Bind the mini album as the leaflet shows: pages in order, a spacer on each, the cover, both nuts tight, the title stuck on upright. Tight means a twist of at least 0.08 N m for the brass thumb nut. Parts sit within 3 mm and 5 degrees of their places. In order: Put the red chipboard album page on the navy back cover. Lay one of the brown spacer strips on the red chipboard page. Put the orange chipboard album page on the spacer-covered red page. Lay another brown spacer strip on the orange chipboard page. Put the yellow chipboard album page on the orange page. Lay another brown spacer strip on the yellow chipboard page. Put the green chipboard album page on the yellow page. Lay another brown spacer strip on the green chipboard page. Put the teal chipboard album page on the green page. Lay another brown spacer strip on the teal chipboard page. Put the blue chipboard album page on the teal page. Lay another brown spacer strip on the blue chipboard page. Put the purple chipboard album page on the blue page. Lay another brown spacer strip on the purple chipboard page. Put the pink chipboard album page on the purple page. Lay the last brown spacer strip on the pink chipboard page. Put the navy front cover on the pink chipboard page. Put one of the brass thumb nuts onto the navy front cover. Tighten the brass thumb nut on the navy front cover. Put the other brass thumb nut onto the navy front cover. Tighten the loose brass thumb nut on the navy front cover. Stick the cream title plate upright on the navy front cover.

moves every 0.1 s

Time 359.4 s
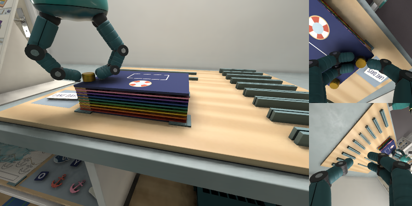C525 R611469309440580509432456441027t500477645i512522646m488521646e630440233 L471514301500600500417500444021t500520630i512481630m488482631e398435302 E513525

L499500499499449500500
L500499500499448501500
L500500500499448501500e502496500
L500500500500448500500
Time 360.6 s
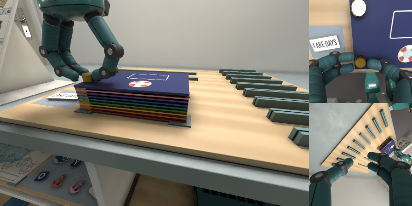C525 R611470309440580509432456441027t500477645i512522646m488521646e630440233 L471514301500600500598499479021t500520630i512481630m488482631e399431301 E513525

L500500500500448501500
L501500500500448500500e502495499
L500500500499448500500
L500500500499449500500
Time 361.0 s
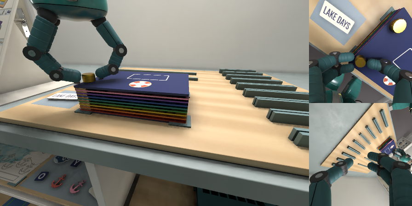C525 R611470309440580509432456441027t500477645i512522646m488521646e630440233 L471514301500600499584500554021t500520630i512481630m488482631e400429301 E513525

L500500500500448501500e502497500
L500500500500448501500e503493499
L500500500499448500500
L500500500499448500500
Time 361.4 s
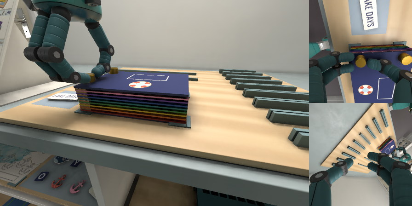C525 R611470309440580509432456441027t500477645i512522646m488521646e630440233 L471514301500600499523501597021t500520630i512481630m488482631e400428300 E513525

L500500500500448501500e503495499
L500500500500448501500
L500500499499448500500e502495498
L500500500499448500500
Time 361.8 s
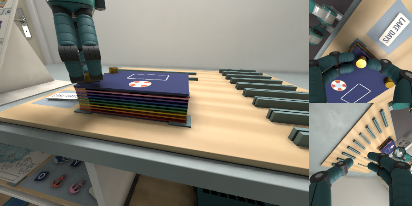C525 R611470309440580509432456441027t500477645i512522646m488521646e630440233 L471514300500600499448501585021t500520630i512481630m488482631e401426300 E513525

L500500500500448500500
L500500500500448501500e503496499
L500500500499458500500
L501500500500478500500
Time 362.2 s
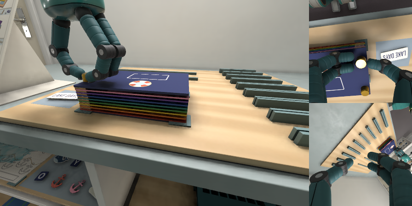C525 R611470309440580509432456441027t500477645i512522646m488521646e630440233 L471514301501600499406501535021t500520630i512481630m488482631e402425299 E513525

L500500500
hold
hold
Lt500495500i500505500m500505500
hold
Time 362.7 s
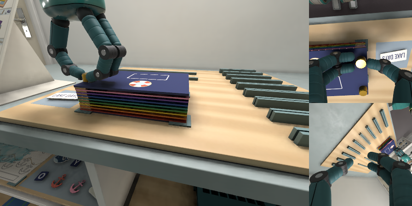C525 R611469309440580509432456441027t500477645i512522646m488521646e630440233 L471514301500600500406500534018t500518630i512483630m488484631e402424299 E513525

Lt500500499m500505500
Li500505500m500505500
Li500505500m500505500
Li500505500m500501500
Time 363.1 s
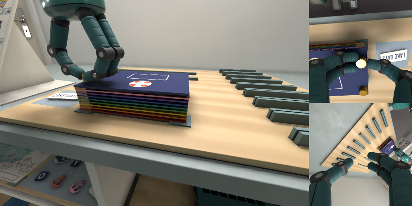C525 R611470309440580509432456441027t500477645i512522646m488521646e630440233 L471514301500600500406500534014t500519629i512489631m488488631e402425299 E513525

Li500505500
Lt500497500i500500499m500502499
Lt500495498i500502498m500504498
hold
L500500500500509500500t500495498m500505498
L500500500500530500500t500495498i500504498m500506497e499502501
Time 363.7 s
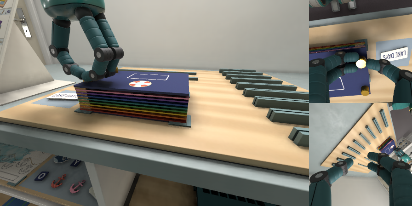C525 R611470309440580509432456441027t500477645i512522646m488521646e630440233 L471514301500600500410500544012t500518629i512489630m488488631e402425299 E513525

L500500500500546500500
L500500500500551499500t500494497e498502500
L500500500500552499500i500505497m500506497
L500500500501552500500t500493497i500506497m500507497
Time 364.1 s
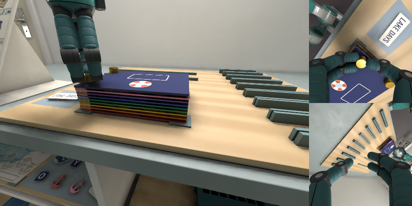C525 R611470309440580509432456441027t500477645i512522646m488521646e630440233 L471514300500600499466501594012t500518629i512489630m488489631e401426300 E513525

L500500501501552500500t500492496m500507496e499503501
L500500501501552499500
L501500500501552499500
L501500500501552500500e500502502
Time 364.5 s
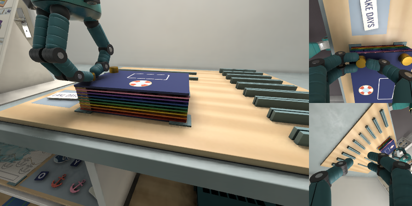C525 R611469309440580509432456441027t500477645i512522646m488521646e630440233 L471514301501600500541500591011t500517629i512489631m488489631e400428300 E513525

L501500500500552500500
L501500500500552500500
L501500500501552499500e500504501
L501500500501552499500
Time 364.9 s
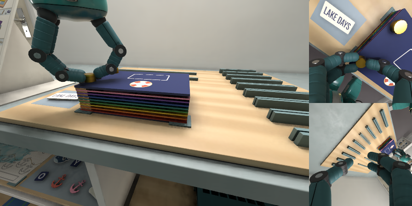C525 R611470309440580509432456441027t500477645i512522646m488521646e630440233 L471514301500600500593500536011t500517629i512489631m488488631e400430301 E513525

L501500500500552499500e499501500
L500500499500552500500
L500500499501552500500
L500500499501552499500e498503500
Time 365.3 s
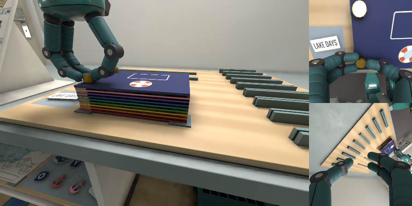C525 R611470309440580509432456441027t500477645i512522646m488521646e630440233 L471514301500600500592500461011t500517629i512489631m488488631e399431301 E513525

L500500499500552499500
L500500499500552500500
L500500499500552500500e499502501
L499500499500552500500
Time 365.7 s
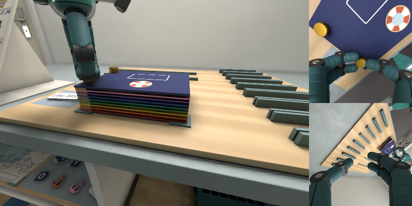C525 R611470309440580509432456441027t500477645i512522646m488521646e630440233 L471514301500600500538500407011t500517629i512489631m488488631e399432301 E513525

L499500499500552500500
L499500499500552499500e497502499
L499500499500552499500
L499500499500552500500
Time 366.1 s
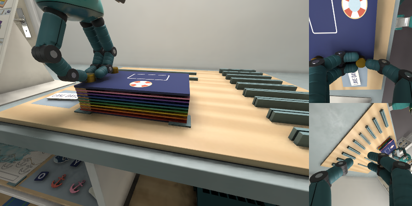C525 R611470309440580509432456441027t500477645i512522646m488521646e630440233 L471514301501600500462500407011t500517629i512489631m488488631e398433302 E513525

L498500499500552500500t500494497i500507495e499503500
L498500499500552500500
L498500499500552500500
L499500499500552500500e499503501
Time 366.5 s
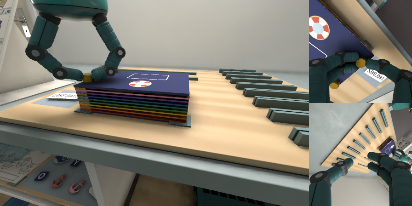C525 R611470309440580509432456441027t500477645i512522646m488521646e630440233 L471514301500600499408500461011t500517629i512489631m488488631e398435302 E513525

L499500500500543500500
L499500500500522500500
L499500500500506500500
hold
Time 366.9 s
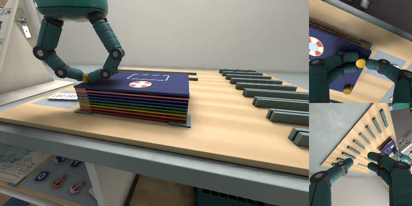C525 R611470309440580509432456441027t500477645i512522646m488521646e630440233 L471514301501600499401500490011t500517629i512489631m488488631e398436302 E513525

hold
Lt500497499i500504498m500505498
Lt500499500i500501500m500501500
Lt500501500i500499500m500499500
L499500500t500503500i500497500m500497500
Lt500504500i500496500m500496500
Li500496500m500496500
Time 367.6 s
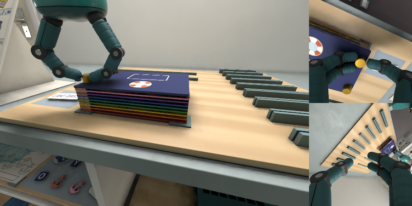C525 R611470309440580509432456441027t500477645i512522646m488521646e630440233 L471514301500600499401500489017t500520629i512486631m488486632e398436302 E513525

Lt500500499i500496500m500496500
Lt500499500i500496500
Lm500498499
hold
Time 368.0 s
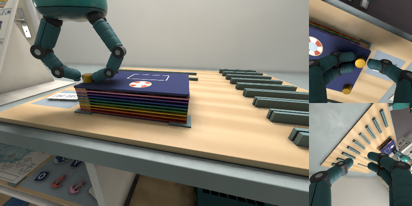C525 R611470309440580509432456441027t500477645i512522646m488521646e630440233 L471514301500600499401500489021t500520629i512482631m488482631e398436302 E513525

L500500500500490500500
L500500500500470500500e501497499
L500500500500455500500
L500500500499449501500e501494499
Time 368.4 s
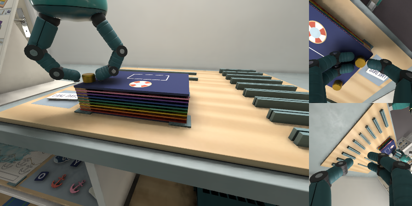C525 R611470309440580509432456441027t500477645i512522646m488521646e630440233 L471514301501600500412500452022t500520629i512481631m488481631e398435302 E513525

L500500500499448501500
L501500500500448500500
L500501500500448500500e500498499
L500501500500448500500
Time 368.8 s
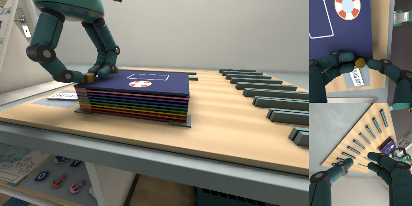C525 R611470309440580509432456441027t500477645i512522646m488521646e630440233 L471514301500600499471500404022t500520629i512481631m488481631e398434302 E513525

L500500500500448501500
L500500500499448501500e502497500
L500500500499448500500
L501500500500448500500e502495499
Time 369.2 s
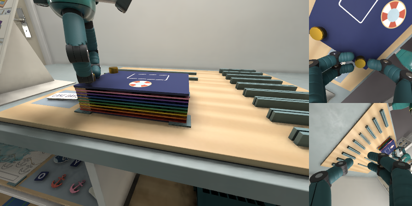C525 R611470309440580509432456441027t500477645i512522646m488521646e630440233 L471514301500600499546499411022t500520629i512481631m488481631e399433302 E513525

L500500500500448500500
L500499500500448500500
L500500500499448501500e501495499
L500500500499448501500
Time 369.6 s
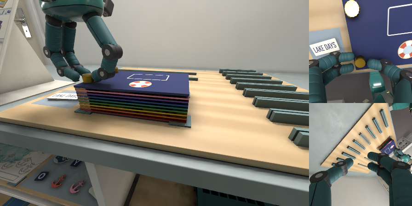C525 R611470309440580509432456441027t500477645i512522646m488521646e630440233 L471514301500600499595499469022t500520629i512481631m488481631e399431301 E513525

L501500500500448501500
L500500500500448500500e502497499
L500500500500448500500
L500500500500449500500e502494498
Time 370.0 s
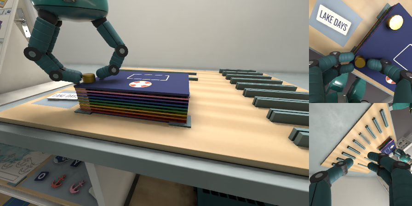C525 R611470309440580509432456441027t500477645i512522646m488521646e630440233 L471514301501600500589500545022t500520629i512481631m488481631e400430301 E513525

L500500500499449501500
L500500500499448501500
L500500500500448500500e501497499
L500500500500448500500
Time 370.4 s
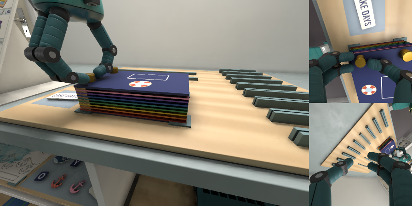C525 R611470309440580509432456441027t500477645i512522646m488521646e630440233 L471515301500600500532500595022t500520629i512481631m488481631e401428300 E513525

L500500500499448500500e502495498
L500500500499448501500
L500500500499448501500
L500500500500448500500e502497499
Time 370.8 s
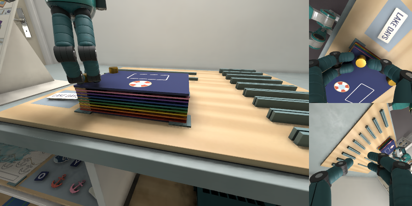C525 R611470309440580509432456441027t500477645i512522646m488521646e630440233 L471514301500600499457501590022t500520629i512481631m488481631e401426300 E513525

L500500500500448500500
L500500500499448500500e503494498
L500500500499458500500
L500499500500478500500
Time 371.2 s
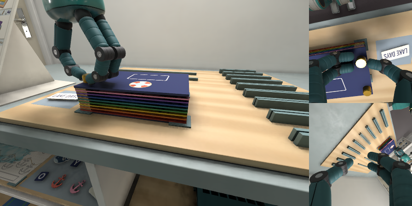C525 R611470309440580509432456441027t500477645i512522646m488521646e630440233 L471515301501600499408501539022t500520629i512481631m488481631e402424299 E513525

hold
hold
hold
Lt500494500i500506499m500505500
hold
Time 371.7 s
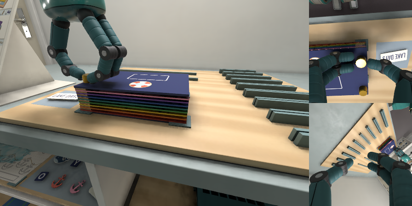C525 R611470309440580509432456441027t500477645i512522646m488521646e630440233 L471514301501600500406501534020t500519629i512482631m488482631e402424299 E513525

Lt500498500m500505500
Lt500501500i500505500m500505500
Li500505500m500505500
Li500502501m500505500
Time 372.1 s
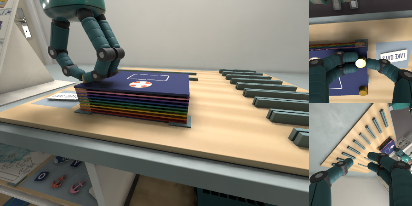C525 R611470309440580509432456441027t500477645i512522646m488521646e630440233 L471514301501600499406501534013t500519630i512488631m488488631e402424299 E513525

Lt500498498i500500499m500501499
L500501500t500494497i500502498m500502498
Lt500493496i500504497m500503497
Lt500494498
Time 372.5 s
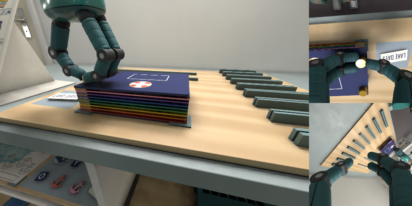C525 R611470309440580509432456441027t500477645i512522646m488521646e630440233 L471515301501600500406501534011t500517629i512489630m488489630e402424299 E513525

L500500500500510500500t500494498m500504498
L500500500500530500500
L500500500500545500500
L501500500501551500500i500505498m500505498e500502501
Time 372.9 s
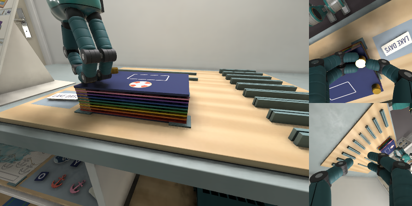C525 R611470309440580509432456441027t500477645i512522646m488521646e630440233 L471515301500600499432501574011t500517629i512489630m488489630e401426300 E513525

L501500500501552500500t500493497
L501500500501552500500i500506498m500506497
L500500500500552499500t500492496i500506497e498504501
L500500500500552499500
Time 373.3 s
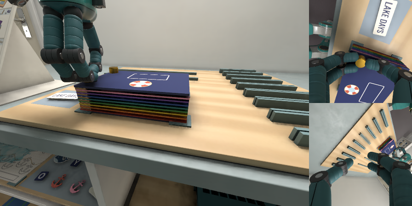C525 R611469309440580509432456441027t500477645i512522646m488521646e630440233 L471514301500600499503501600011t500516629i512489630m488489631e401427300 E513525

L501500500501552500500t500493497
L501500500501552500500e500502501
L501500500500552499500
L501500500500552499500
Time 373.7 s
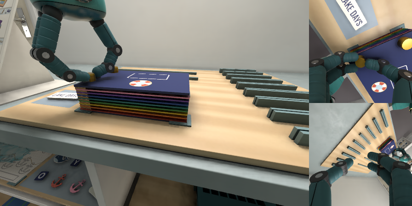C525 R611469309440580509432456441027t500477645i512522646m488521646e630440233 L471514301500600499572500569011t500516629i512489630m488489631e400429301 E513525

L500500500501552500500e500502501
L500500500501552500500
L501500500500552500500
L500500500500552499500e499502500
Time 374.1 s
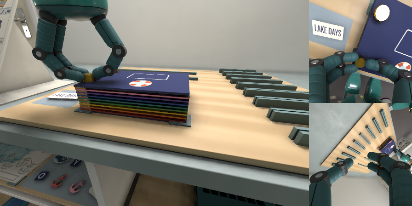C525 R611469309440580509432456441027t500477645i512522646m488521646e630440233 L471514301500600499600500498011t500516629i512488631m488489631e400431301 E513525

L500500500500552499500
L500500500501552499500
L500501500501552499500i500507496m500507495e499502500
L500500500500552500500
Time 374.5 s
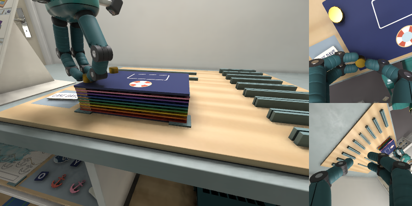C525 R611470309440580509432456441027t500477645i512522646m488521646e630440233 L471514301500600500570499429011t500516629i512489630m488489631e399432301 E513525

L500500500500552500500
L500500500500552500500
L500500500501552499500e499503500
L500500500500552499500
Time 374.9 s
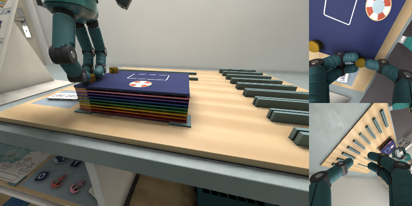C525 R611470309440580509432456441027t500477645i512522646m488521646e630440233 L471514301500600500500500400011t500516629i512489630m488489631e399433302 E513525

L500500500500552500500
L500500500500552500500e500502501
L500500500500552499500
L500500500500552499500e499502500
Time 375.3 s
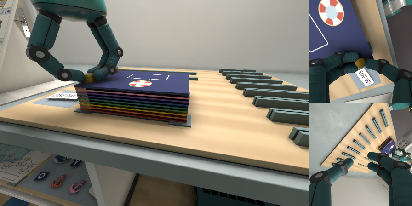C525 R611469309440580509432456441027t500477645i512522646m488521646e630440233 L471514301501600499430500429011t500516629i512489630m488489631e398435302 E513525

L500500500501552500500
L500500500501552500500
L500500500500542500500e499500500
L500500500500522500500
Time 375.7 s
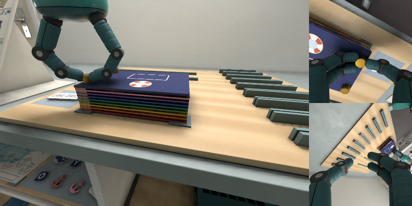C525 R611470309440580509432456441027t500477645i512522646m488521646e630440233 L471514301500600500401500487011t500516629i512489630m488489631e398435302 E513525

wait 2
Lt500495498i500506497m500506497
Lt500498499i500502499m500502499
Lt500501500i500499500m500499500
Lt500502500i500498500m500498500
Lt500503500i500496500m500497500
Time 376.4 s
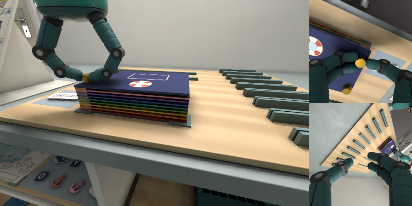C525 R611470309440580509432456441027t500477645i512522646m488521646e630440233 L471514301500600500401500489014t500518629i512487631m488487631e398435302 E513525

Lt500504500i500496500m500496500
hold
Lt500500499i500497500m500496500
Lt500499500
